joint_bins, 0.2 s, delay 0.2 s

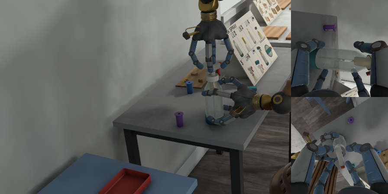R joints -22 17 -16 84 4 -100 146, 568 88 251, 1 0 -100, -30 -95 0, 64, tips 0 -42 179, 42 -1 179, 0 42 179, -41 0 179. L joints -2 -3 10 48 112 -57 87, 562 94 97, 71 -69 -17, 58 42 70, 129, tips 0 74 179, 74 0 179, 0 -75 178, -74 0 179. Torso joints 740. Base. Camera 832 1551 809, 1 -91 -41, -99 5 -13

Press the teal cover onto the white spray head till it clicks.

128 129 128 131 128 124 128 83 128 128 128 128 128 128 128 128 128 128 128 128 131 118 134 141 120 121 135 168 128 128 128 128 128 128 128 128 128 128 128 128 128 128 128 128
